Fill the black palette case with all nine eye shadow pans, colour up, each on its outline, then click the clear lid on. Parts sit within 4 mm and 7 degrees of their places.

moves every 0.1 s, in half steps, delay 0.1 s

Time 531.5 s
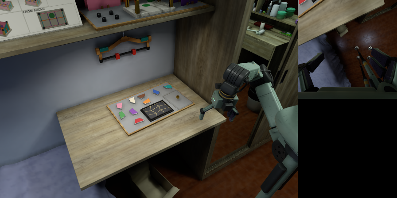C539 R570666419490599512599509511120e631647470

hold
B501501503
B505504510
B511508521
B517512532
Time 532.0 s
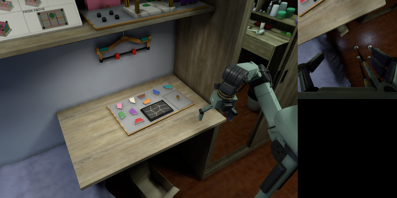C539 R567666418489599512599509513120e629647470

B522516541
B526520551
B530524559
B532526565
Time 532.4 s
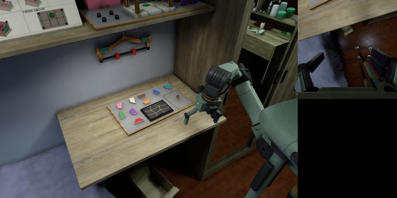C539 R549666414488599510596509526120e606647473

B535529571
B537531575
B538531577
B539531578
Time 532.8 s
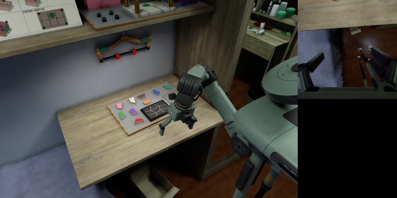C539 R521666401487599507589509545120e566647471

B539532579
B538532577
B537530574
B534528569
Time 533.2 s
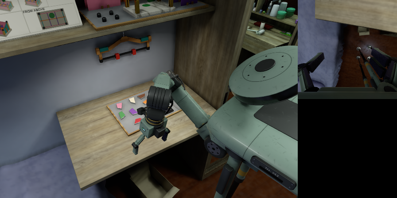C539 R495666381485599504576509564120e522647460

B531525563
B528522556
B524518546
B520515538
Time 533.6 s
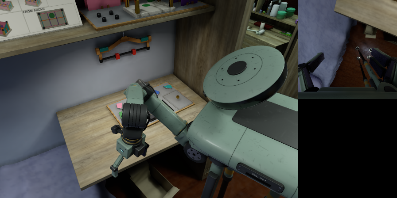C539 R478666361485599502563508577120e489647443

B514511529
B508506518
B504503508
hold
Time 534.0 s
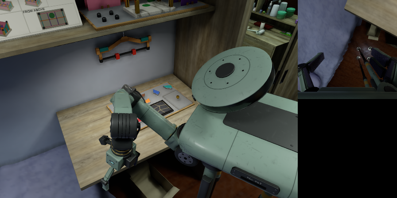C539 R472666352485599500557509582120e474647432

hold
hold
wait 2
E498500
E484502
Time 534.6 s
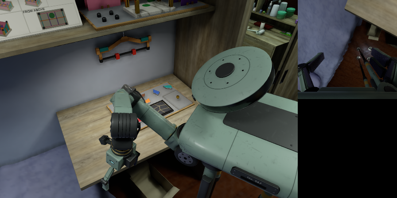C539 R472666352484599500557509582120e474647432

E458506
E424511
E392515
E367519
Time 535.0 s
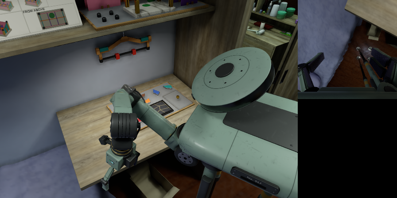C539 R472666352484599500557509582120e474647432

E354521
E353521
E365519
E388515
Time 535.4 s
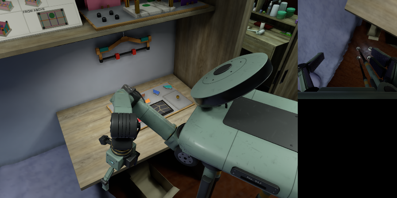C539 R472666352484599500557509582120e474647432

E420511
hold
hold
hold
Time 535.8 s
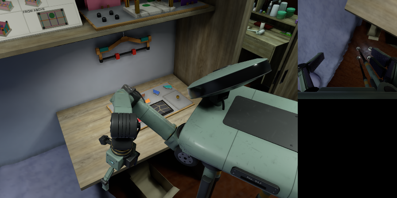C539 R472666352484599500557509582120e474647432

hold
hold
hold
hold
R501506525500502500500
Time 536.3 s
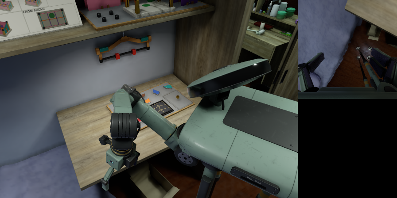C539 R472666352484599500557509582120e474647432

R499512554502504501500
R501520589502508501500e532522582
R508526610502510501500e553526606
R516530621502512501500e570530613
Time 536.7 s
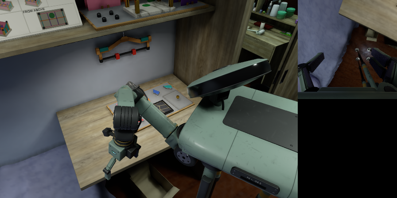C539 R472669366484599501560509579120e477650442

R523532625504512502500e585532614
R531532622504512502500e599532605
R541534620506514501500e617530599
R546538616506514501500e649520591
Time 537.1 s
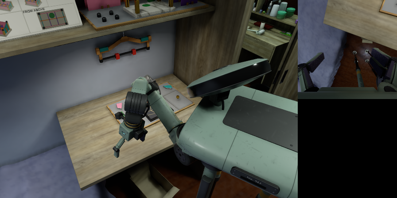C539 R478676392482598504567509574120e495657466

R549542618506516501500e687512579
R548542615508518502500e705508557
R546544612509518500500e704510527
R539544615509518500500e704514502
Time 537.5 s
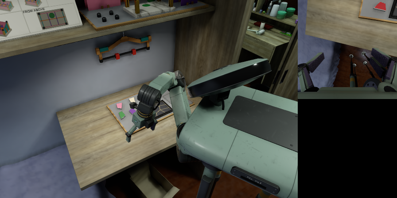C539 R488685417481598511575507566120e532661483

R534542617509518500500e690512477
R532540620512518499500e679504455
R531538622512516499500e658498438
R533534619510516498500e624508443
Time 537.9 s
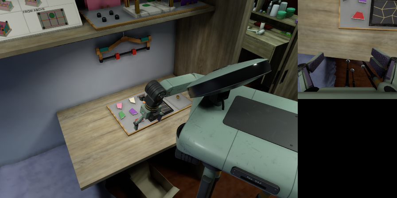C539 R495694442483597519583503556120e573664479

R538532621512516499500e603516445
R544528620512514499500e586520448
R548526615512512499500e576514445
R554522614513512500500e563522452
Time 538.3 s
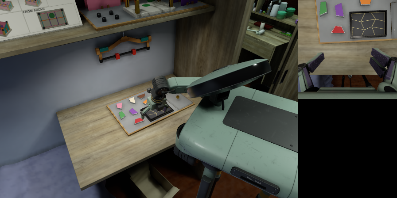C539 R504701467486595527588499548120e596668468

R553518606513512500500
R543512583512510499500
R529508558509506500500
R514502530506504501500
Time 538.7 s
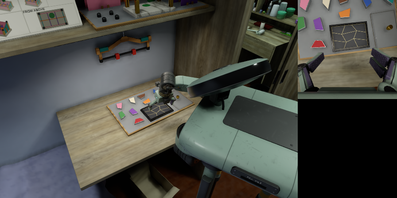C539 R514705487489593535591496541120e607673460

R503500511
R499500502
hold
R498500504500500500491
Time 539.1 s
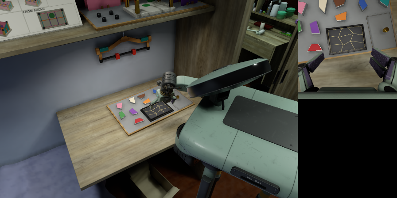C539 R515705489488592537591495540120e609675459

R485506519502502501500
R471512539501502503474
R453522564502504505500
R440528586503506508469
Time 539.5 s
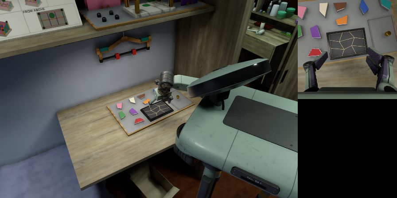C539 R511707495488592537592496539101e606675461

R432530596503508508500
R434530592503508508479
R450522571503506506500
R466514548503504506500
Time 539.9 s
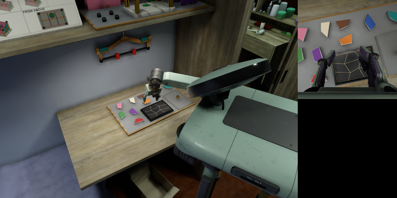C539 R498714514485591539594501534066e595677472

R483506525
hold
hold
hold
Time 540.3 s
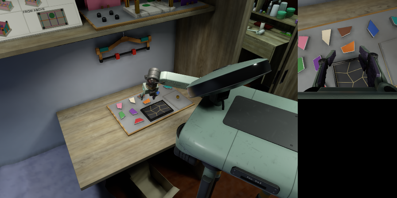C539 R495715518484590540594502533066e591678475

hold
R498506508488500496500
R494514515474500489500
R490524524459500483500
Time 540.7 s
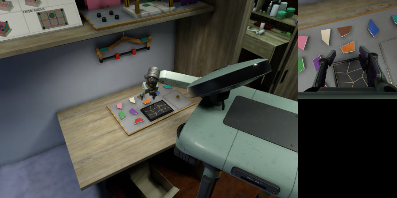C539 R494716520486593535594502533066e590678475

R488528528450502479500
R490532524456502481500
R492532516471500487500
R496530507487500495500
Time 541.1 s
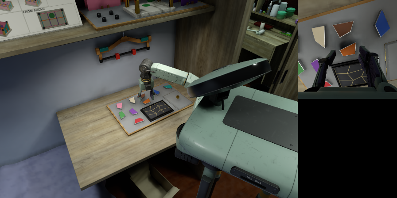C539 R492722525499600503595500532066e574678483

R499524502496500498483
R500514500
hold
hold
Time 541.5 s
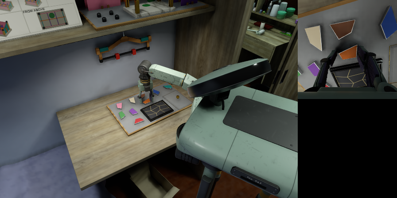C539 R492726525500600499595500532056e571680485

hold
R502500501502500501494
hold
hold
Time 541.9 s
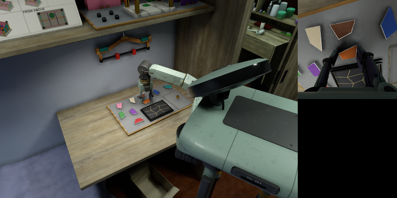C539 R492726525500600500595500532053e571680485

hold
R498482499
R499462493500502500500e496470495
R501454467500512500500e510450485
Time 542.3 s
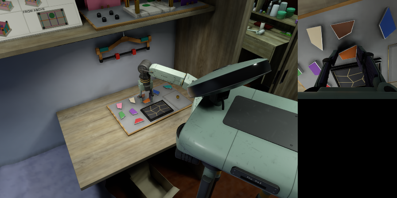C539 R492724525500600500595500532053e571680484

R503458438500522500500e522454480
R504474419498528499500e529466479
R505492417497530501500e530482482
R504510441497522501500
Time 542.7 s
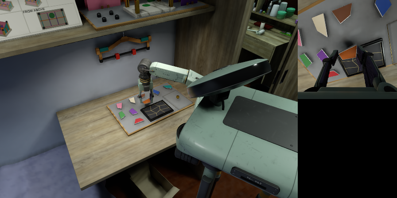C539 R492716512500600501599500516053e575671481

R501520467497510501500
R499516488498504499500
R499506497
hold
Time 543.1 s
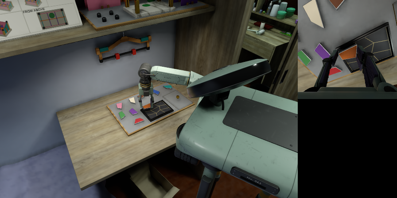C539 R493719505500600500600500508053e578670479

hold
R503502499
R503504499
R503508499
R501510498
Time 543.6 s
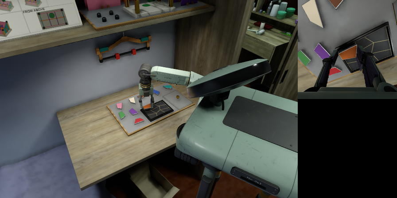C539 R493720505500600500600500508053e578671479

R500512500
R500512500
R497512501
R495510502
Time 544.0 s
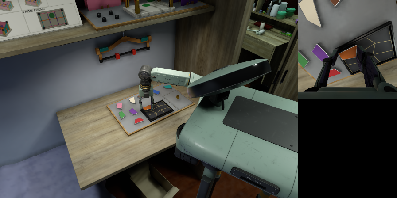C539 R493722505500600500600500508053e579672479

hold
hold
hold
R500500500500500500510
R500500500500500500507
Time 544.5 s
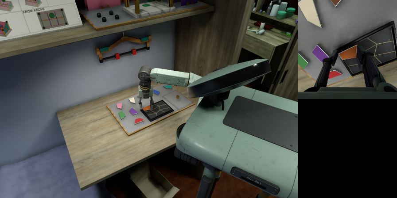C539 R492723505500600500600500508053e578672480

hold
hold
hold
hold
R497478501
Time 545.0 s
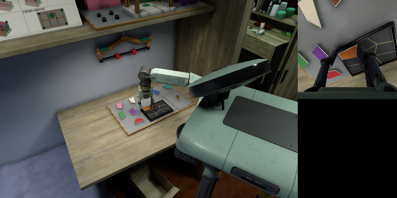C539 R492723505500600500600500508060e578672480

R490456502503500504497
R457456505511500510500
R419470508520502517495
R395486511527504521500
